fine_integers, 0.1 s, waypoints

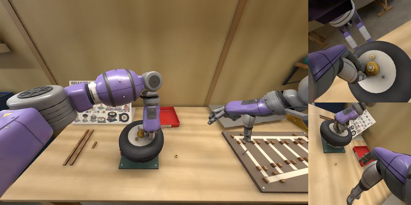R 416 -265 1070, 0 0 -100, 70 71 0, 96, tips 15 -12 123, 23 106 124, 6 106 125, -10 40 66. L 465 24 996, 26 2 -97, 96 9 26, 5, tips 18 -36 124, 23 -54 125, 7 -59 125, -10 -44 56. Base. Head 0 34. Camera 164 1 1359, 83 0 -56, 0 -100 0
41612,-26509,106979,11962,29016,-11,9600,1528,-1220,12288,2350,10605,12412,622,10638,12549,-972,4047,6597,46490,2422,99615,19926,21783,2836,534,1839,-3608,12430,2313,-5397,12465,662,-5887,12549,-1008,-4360,5556,0,0,0,12,6004

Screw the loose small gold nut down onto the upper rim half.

41604,-26545,106944,11811,29115,37,9600,1499,-1198,12280,2343,10626,12452,673,10684,12530,-970,4048,6588,46544,2273,99530,18721,22952,2990,717,1739,-3508,12430,2313,-5497,12465,662,-6087,12549,-1007,-4368,5556,-23,-15,0,-59,5995
